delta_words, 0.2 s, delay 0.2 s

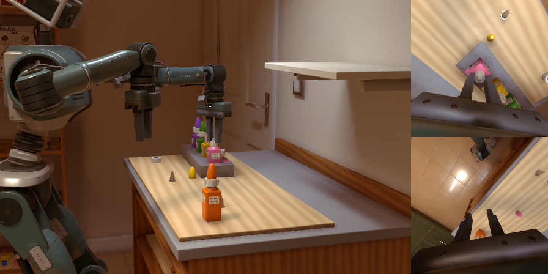R -161 257 1427, 0 100 0, 37 0 93, 33. L 30 330 1776, 0 100 0, -75 0 66, 23. Base. Camera 1320, 0 18 98, 100 0 0

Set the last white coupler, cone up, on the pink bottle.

L right 0 open 12 B500500500
